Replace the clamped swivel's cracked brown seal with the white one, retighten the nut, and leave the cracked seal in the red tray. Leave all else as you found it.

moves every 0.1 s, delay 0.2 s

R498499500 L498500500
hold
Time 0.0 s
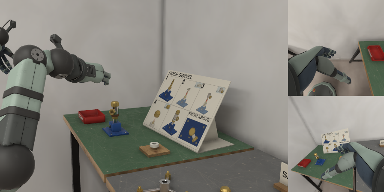C511 R457530477469540586594499535081t513490603i518589604m503590605r489590602e434560387 L367532565559577525571465439081t513510603i518411604m503411605r489410602e343540497

Ri501500500r500491501
Rm501500500r500464495
Ri502500500m502500500r502446473
Rr502456456
Rr502480460
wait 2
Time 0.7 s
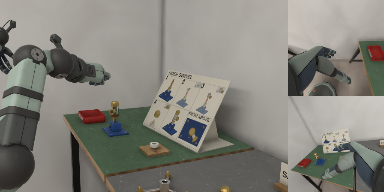C511 R457530477469540586594499535081t513490603i520589604m505590605r491534569e434560387 L367532565559577525571465439081t513510603i518411604m503411605r489410602e343540497

Rr500500498
Rr500500499 Lm500501500
Li498500500m500516499r500509501
Li497500500m500537488r500536496
Li496500500m501547468r502554473
Li497500500m502536463r502544457
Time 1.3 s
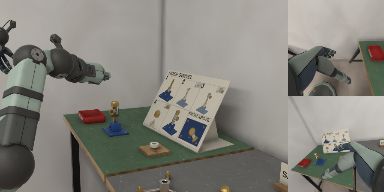C511 R457530477469540586594499535081t513489603i520589604m505590605r491534556e434560387 L367532565559577525571465439081t513510603i517411604m503420605r489416603e343540497

Lm501516473r502521462
Li499500500m501504488
Lm500501494
Lm500500496r500500496
R499498500 L499498500m500500497r500499496
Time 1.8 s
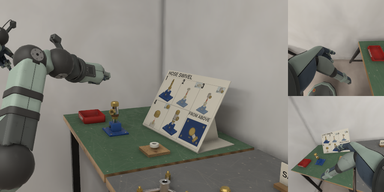C511 R457530477469540586594499535081t513489603i520589604m505590605r491534556e434560387 L367532565559577525571465439061t513511603i513411604m505463567r491467560e343540497

R499495500e500496500 L499495500e501496501
R498490500e501491500 L498491500e500490501
R498485500e501486500 L498486500e500485500
R498481500e501482500 L498481500e500482501
R498477500e499478501 L498477500e501480502
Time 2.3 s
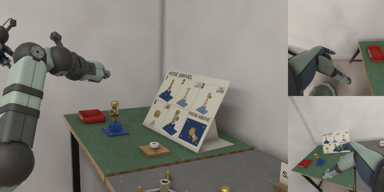C511 R457527477469540586594499535081t513489603i520589604m505590605r491534556e434557387 L367529565559577525571465439061t513511603i513411604m505463562r491466555e343536497

R498473500e498475503 L498474500e501480503
R498474500e499476503 L498475500e500480503
R498478500e500479501 L498478500e500480501
R499479500e501480500 L499480500e501480501
R499478500e501479500 L499479500e501479501
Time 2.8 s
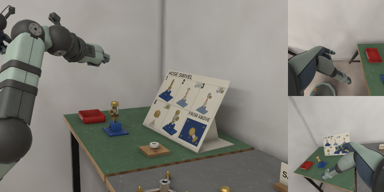C511 R457516477469540586594499535081t513489603i520589604m505590605r491534556e433546388 L367518565559577525571465439061t513511603i513411604m505463562r491466555e343527498

R499478500e501479500 L499479500e501479501
R498478500e500479500 L498478500e500479501
R498479500e500479500 L498479500e500479500
R498478500e500479501 L498479500e500479501
R498479500e501480501 L498480500e501480501
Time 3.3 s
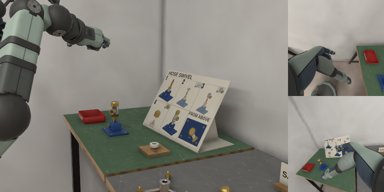C511 R457503477469540586594499535081t513489603i520589604m505590605r491534556e433533388 L367505565559577525571465439061t513511603i513411604m505463562r491466555e343514498

R498480500e501480500 L498480500e501480501
R498479500e500480500 L498479500e501480501
R498479500e500480500 L498480500e500480501
R498478500e500479501 L498479500e500480501
R498479500e501480501 L498480500e501480501
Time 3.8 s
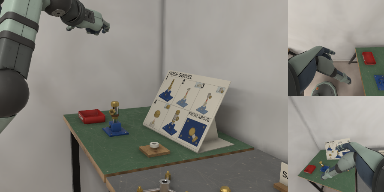C511 R457493477469540586594499535081t513489603i520589604m505590605r491534556e433524388 L367495565559577525571465439061t513511603i513411604m505463562r491466555e343505498

R498479500e501480500 L498480500e501480501
R499478500e500479501 L498479500e501480501
R498478500e500479501 L498479500e500480501
R497480500e501481500 L498480500e500480500
R498480500e501480500 L498480500e500480501
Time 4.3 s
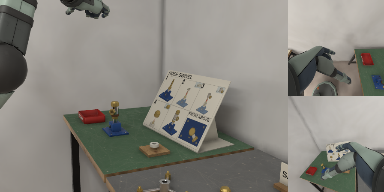C511 R457482477469540586594499535081t513489603i520589604m505590605r491534556e433513388 L367484565559577525571465439061t513511603i513411604m505463562r491466555e343494498

R499479500e501480501 L498479500e501480501
R498479500e501480500 L498480500e501480501
R498481500e501481499 L498481500e501480500
R498483500e502483498 L498484500e501480499
R498488500e503487498 L498488500e501483499
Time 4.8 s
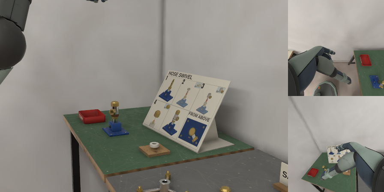C511 R457470477469540586594499535081t513489603i520589604m505590605r491534556e433500387 L367472565559577525571465439061t513511603i513411604m505463562r491466555e343481498

R498493500e502493499 L498493500e501490500
hold
hold
R497505503499500499500t500501500i500496501m500499500 L503504502500501501500t500499500i500501500
R496513507497501499500t500504501i500493501m500496500 L510510504500502502500t500496501i500504501e501501500
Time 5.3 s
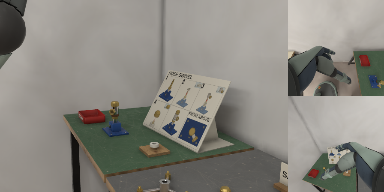C511 R457466477469540586594498535081t513489603i520589604m505590605r491534556e434497387 L367468565559577525571465439061t513511603i513411604m505463562r491466555e343476497

R495525512494501498500t500507501i500490501m500492500 L520518508500503503500t500493501i500507501e501501500
R494536516492501497500t500510501i500490500m500490500 L528524511501504504500t500490501i500509501e503502503
R493544519491502497500t500511501i500490500m500489500 L534529513501505506500t500489500i500510500e505503506
R493547521491502497500t500511500i500496500m500489500 L536533514501505506500t500489500i500506500e505503507
R493547521491502497500t500504500i500496500m500495500 L536535514502506506500t500496500i500506500e503502509
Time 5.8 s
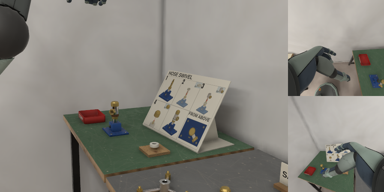C511 R456477482471547583594498534071t513496604i520578606m505582605r491534556e436499387 L375475568556579523570469436050t513504604i513419605m505463562r491466555e344476498

R492548521490502497500t500503500i500497500m500495500 L535536513503507505500t500497500i500503500
R491548521490502497500i500499500m500499500 L532536513503507504500t500493500i500508500m500500499
R492548521490502497500t500508500i500498500m500496500r500500499 L531538514503508504500t500499500i500502500m501500500
R492548522490502497500t500502500i500499500m500499500 L530540515503509504500t500497500i500505500m501500500
R493548522490502497500t500503500i500498500m500497500 L529540514504510503500t500502500i500498500m500500501
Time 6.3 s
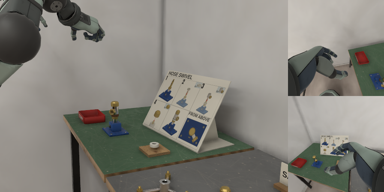C511 R453506494478564574596499529053t513506605i520571605m505572605r491534556e440501392 L397497576549585520564480426033t513492605i513430605m505463562r491466555e346479506

R492548521490502497500t500499500i501500500m500501500 L527541514505510502500
R492547520490502497500i500501500m500501500e506498533 L524542514505511501500
R492548521490502498500i500501500m500501500r500500501 L522544513505512500500
R493548521490501498500 L521545514505513499500
R493543520491501498500 L520546514505514498500
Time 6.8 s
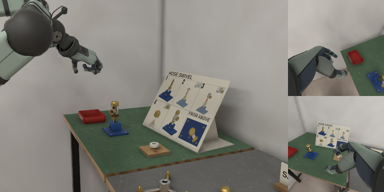C511 R450531504484577562596499526049t513509605i520570605m505570605r491534555e442499404 L411517583548586517551488415034t513493605i513429605m505463563r491466555e346481515

R494537516492502498500 L517547513505514497500
R495526511495501498500 L514547513505515496500
R497516507497501499500 L512546513505516496500
R498509503498501499500 L510541511504514496500
R499504501 L507534509504512496500
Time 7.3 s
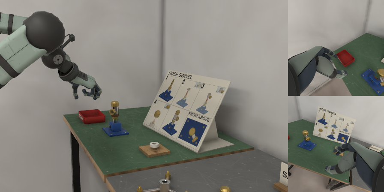C511 R448553514488586550597500524050t513509605i520571605m505571605r491534556e443499423 L423545591555583510524496403035t513493605i513429605m505463563r491466555e343489533

R499501500 L504524506503509496500
L501515503501506497500
L500507501
L500503500500502500500
L500501500501501500500
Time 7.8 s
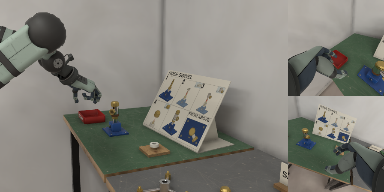C511 R448556515489587549597500523050t513509605i520571605m505571605r491534556e443499425 L426560595561579504507499400035t513493605i513429605m505463563r491466555e341494540

hold
hold
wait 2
L499498499
R498499498 L498498499
L498498498
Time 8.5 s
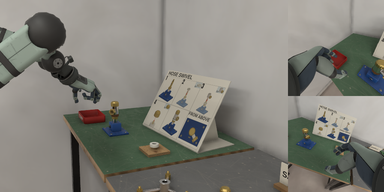C511 R448555515489587549597500523050t513509605i520571605m505571605r491534556e443499425 L427561595561579504506500400035t513493605i513429605m505463563r491466555e341494541

hold
hold
hold
L499499500 B502501500
B507505499
R499499500 B515510499
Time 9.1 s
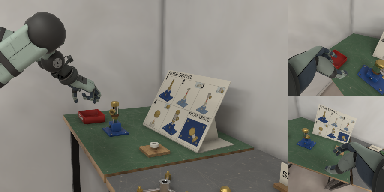C511 R447555515489587549597500523050t513509605i520571605m505571605r491534556e443498425 L426560595561579504506500400035t513493605i513429605m505463563r491466555e341494541

B524515498
B532519498
B538523497
B543526497
B547529496
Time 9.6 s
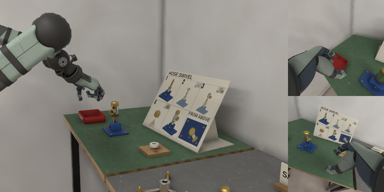C511 R451555527489587549597500522050t513509605i520571605m505571605r491534556e447499440 L431560607561579503505500400035t513493605i513429605m505463563r491466555e346495556

B550531496
B551532496
B552532496
B551531496
B549530496
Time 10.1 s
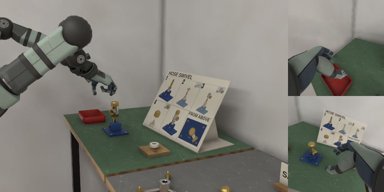C511 R460555552490587549598500521050t513509605i520571605m505571605r491534556e453498462 L440560633562579502504500400035t513493605i513429605m505463563r491466555e353494580

B546528496
B540525497
B534521498
B527517498
B520512498
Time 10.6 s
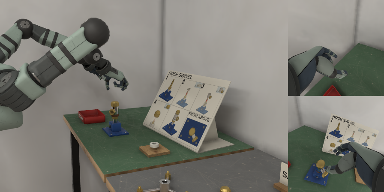C511 R469555579490587549598500520050t513509605i520571605m505571605r491534556e461498489 L451560661562579501502500400035t513493605i513429605m505463563r491466555e363494609

B512507499
hold
hold
hold
hold
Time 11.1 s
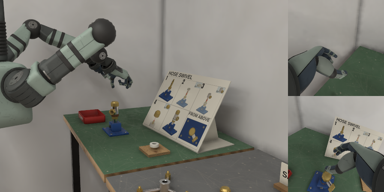C511 R473555590491587549598500519050t513509605i520571605m505571605r491534556e464498499 L454560671562579501502500400035t513493605i513429605m505463563r491466555e366494619

hold
hold
hold
hold
R496501498496504499500e491491513
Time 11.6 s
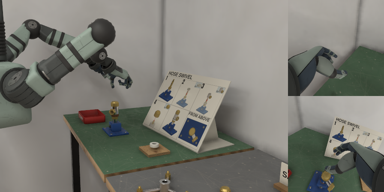C511 R473555589491587549598500519050t513509605i520571605m505571605r491534556e464498499 L455560670561579501502500400035t513493605i513429605m505463563r491466555e367494619

R494504499491510499500e477479529 L499499499
R490508501483517499500e457469549
R488512501476523499500e440471564
R488512500475525500500e435484566
R490510499478523502500e441499559
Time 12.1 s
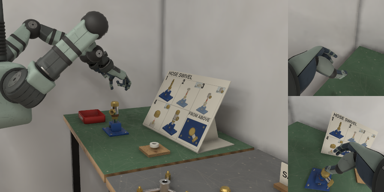C511 R470559588499594533600501501050t513509605i520571605m505571605r491534556e447487518 L455560670561579501502500400035t513493605i513429605m505463563r491466555e367494619

R493507498484517503500e456506544
R495505498489511503500e471508530
R497504498494506502500e483507518
R498502498497503501500e490505510
hold
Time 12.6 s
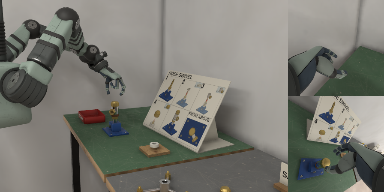C511 R467563587501600502595500468050t513509605i520571605m505571605r491534556e426488538 L454560670562579501502500400035t513493605i513429605m505463563r491466555e367494619

hold
hold
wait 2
R500500498
R501501498
hold
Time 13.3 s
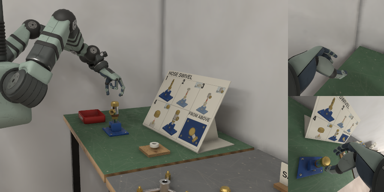C511 R466564587500600500594500467050t513509605i520571605m505571605r491534556e425488539 L454560670562579501502500400035t513493605i513429605m505463563r491466555e367494619

R500500498
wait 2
R500505497t500502500i500497500m500497500
R501511496t500504500i500498500r500500499
R502518497t500500499i500499500m500499500
R501521497t500501500i500499500m500499500
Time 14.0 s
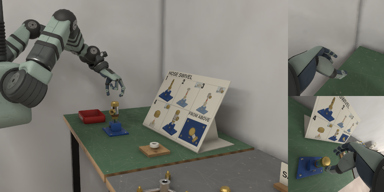C511 R467565587500600500594500467049t513509605i520570606m505570605r491534556e426489539 L454560670562579501502500400035t513493605i513429605m505463563r491466555e367494619

R500518498t500508499i500495499m500495499r500500499
R500511498t500501500i500499500m500499500r500500501
R499506498r500500501
R499503498
hold
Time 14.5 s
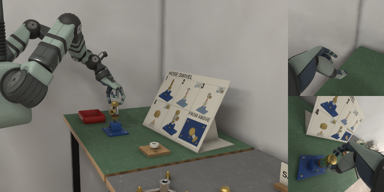C511 R467574586500600500594500467040t513513604i520567605m505566605r491534555e429492541 L454560670562579501502500400035t513493605i513429605m505463563r491466555e367494619

R500500499
hold
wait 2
R500500499500499500500t500503500i500497500m500496500
R500499499t500507500i500493500m500493500
R500499499500498500500t500510500i500490500m500493500
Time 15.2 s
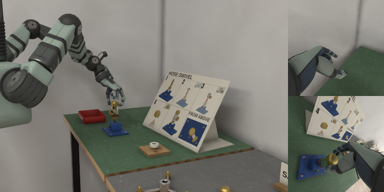C511 R467575586500600500595500468043t513512604i520567606m505567605r491534556e429492541 L454560670562579501502500400035t513493605i513429605m505463563r491466555e367494619

Rt500504500i500495500m500495500
R500499499500498500500t500499500i500497500
Rt501512497i499495498m500495498r500500499
R500499498500499500500t502525493i499488497m500489496r500500497
R500499498500498500500t503534488i498485495m500485494
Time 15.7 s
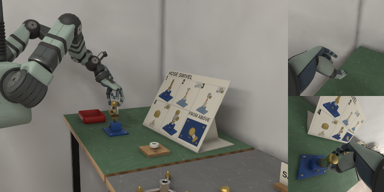C511 R467575587500600500596500470031t513516605i520559605m505560605r491534556e429492541 L454560670562579501502500400035t513493605i513429605m505463563r491466555e367494619

Rt503532488
R500499498501495500500t503533487i498484495m499484494r500500498
R501499498500477500500t502530489i499485496m499485495r500500498
R501499498500458500500t502531488m499485494r500500498
R501499498500447500500t502532487m500485494r500500498
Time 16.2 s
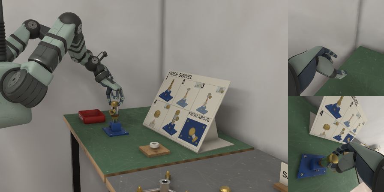C511 R467575587500600499599500486028t514518604i520558605m505559605r491534552e431489537 L454560670562579501502500400035t513493605i513429605m505463563r491466555e367494619

R501499498500444501500t501528490i498487496m500487495r500500498
R501500498500443501500t500524493i498489497m501489496r500501498
R501500498501443500500t500521494i498491497m500491497r500501498 L500500499
R500500498501444500500t499519495i498492498m500492497r500501498
R500500498500443500500t499517496i498493498m500493498e538522462
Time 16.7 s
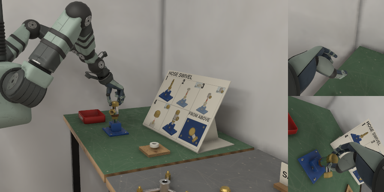C511 R467575587500600500565500576028t514518604i521558605m505559605r491535549e447484512 L454560670562579501502500400035t513493605i513429605m505463563r491466555e367494619

R501500498500443500500t499518495i498491498m500492497r500501499
R501500498500443501500t500525492i498487496m500488495
R501500498500443501500t500531489i498484495m500484494
R501500499500443500500t500532488i498483495
R501500499500443500500r500501500
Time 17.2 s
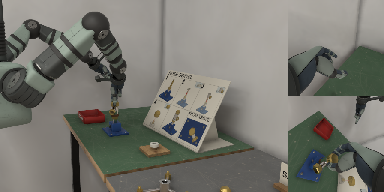C511 R467574587500600500477500597028t514519604i520559605m505559605r491536547e459493501 L454560670562579501502500400035t513493605i513429605m505463563r491466555e367494619

R501500499500442500500
R501500499500442500500
R500500499500443500500t500528490i497484495m499484494
R500500499500443500500t499525492i497486496m499486495
R500500499500442500500t499522493i498487497m499487496
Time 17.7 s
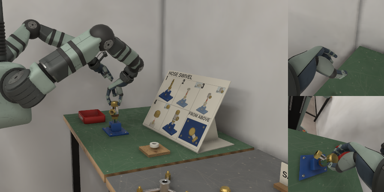C511 R467574586500600500402500520028t514519604i521559605m506560605r491537547e461505522 L454560670562579501502500400035t513493605i513429605m505463563r491466555e367494619

R500500499500442500500t499521494i498488497m500488496
R499500500500442500500t499519494e479522539
R499500500500443500500t499519495i498489497m500488496
R499500499500443500500
R499500499500443500500t500524492i499486496m499486495
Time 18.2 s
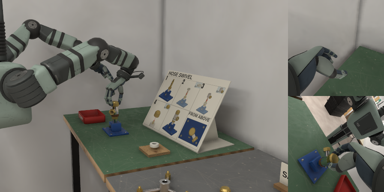C511 R467574586499600500434500425028t513519604i520559605m506560605r491537547e452515542 L454560670562579501502500400035t513493605i513429605m505463563r491466555e367494619

R499500500500448499500t501527491i499485496m499485494
R499500499500467499500t501529490m500484494
R498500499500487500500t502531488i497484495m500483493
R499500499i497484495
Rt502530489i497485495m499484494
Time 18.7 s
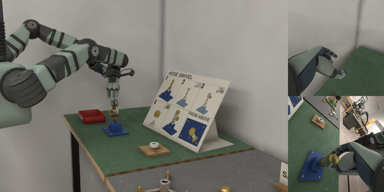C511 R467574586500600500497500400028t512519604i521558605m505560605r491537547e444515549 L454560670562579501502500400035t513493605i513429605m505463563r491466555e367494619

Rt501522493i499489497m499488496
R498500499500501500500t500508498i500496499m500496499
Rt500499500i500501500m501500500
R499500499500502500500m501500500
R499500499500505500500m500501500
R499500499500524500500t500499500i500501500
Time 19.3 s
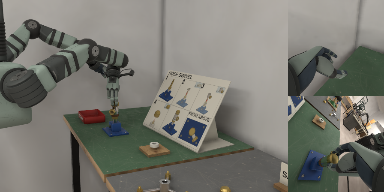C511 R467574586500600500497500400030t513518604i521559605m505561605r491537547e444515549 L454560670562579501502500400035t513493605i513429605m505463563r491466555e367494619

R499500499500544499500t500498500i500502500m500502500
R500500499500554500500t500495500i499505500m500505500r500499502
R500500498500556500500t500496500i499505500r500498505
R500499497500557500500t500498500i499504500m500502500r500498506
R500498498500556499500i500501500r500499505
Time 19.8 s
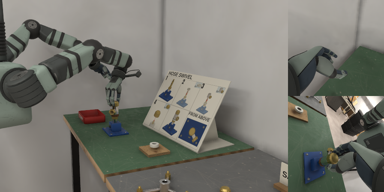C511 R467574587500600500445500416036t512515604i521563605m506564606r491536548e450515544 L454560670562579501502500400035t513493605i513429605m505463563r491466555e367494619

R500499498500556499500i500499500r500499504
R499499498500556500500
R499499498501556500500
R500499499501556499500
R500499499500556499500
